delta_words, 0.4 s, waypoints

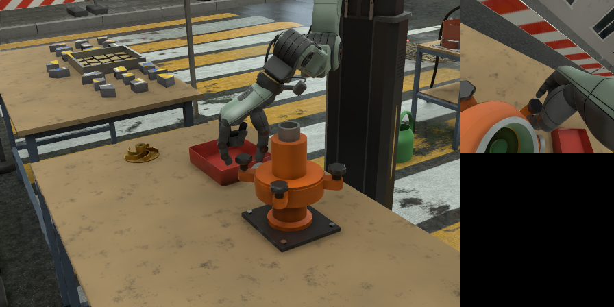R 5 494 1082, 0 100 0, -99 0 -14, 31, tips 20 21 149, 20 90 150, 8 53 90, -13 48 80. Base. Camera 1440, -2 41 91, 100 5 0

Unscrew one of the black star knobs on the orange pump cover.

R right 1 cw 18 close 1t500500500i500500500m500500499r500500500 B500500500
